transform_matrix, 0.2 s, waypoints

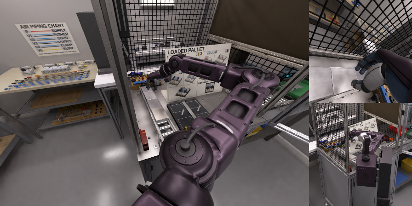R 340 -479 116, 14 1 -99, 99 8 14, 20, tips 13 23 104, 20 56 106, 6 56 105, -9 34 55, -18 33 50. Base. Head -60 43. Camera 90 -75 449, 36 -63 -68, -87 -50 0
matrix: -0.081 0.987 0.140 0.340 0.997 0.080 0.008 -0.479 -0.004 0.140 -0.990 0.116; gripper: 0.020; thumb: 0.013 0.023 0.104; index: 0.020 0.056 0.106; middle: 0.006 0.056 0.105; ring: -0.009 0.034 0.055; little: -0.018 0.033 0.050
base: 0.000 0.000 0.000
head: -1.050 0.751

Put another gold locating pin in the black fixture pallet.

matrix: -0.002 0.990 0.141 0.353 1.000 0.003 -0.002 -0.489 -0.003 0.141 -0.990 0.116; gripper: 0.021; thumb: 0.013 0.024 0.105; index: 0.021 0.057 0.106; little: -0.017 0.033 0.049
